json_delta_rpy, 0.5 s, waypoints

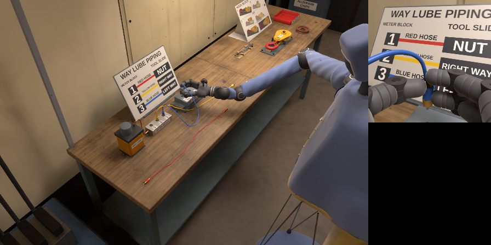R 992 -184 135, 93 37 -2, 37 -93 0, 2, tips 0 -16 159, 15 4 160, -15 13 160. Base. Camera 3 1018 1294, 46 -57 -68, -79 -61 -2

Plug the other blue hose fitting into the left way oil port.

{"arm": {"position": {"x": -4.8, "y": -2.9, "z": -11.7}, "rotation": {"roll": 1.4, "pitch": 0.0, "yaw": 0.0}, "grip": 0.00, "thumb": {"thumb_x": 0.0, "thumb_y": 17.5, "thumb_z": -11.2}, "index": {"index_x": 0.0, "index_y": -14.0, "index_z": -9.0}, "middle": {"middle_x": 0.0, "middle_y": -15.7, "middle_z": -9.0}}}
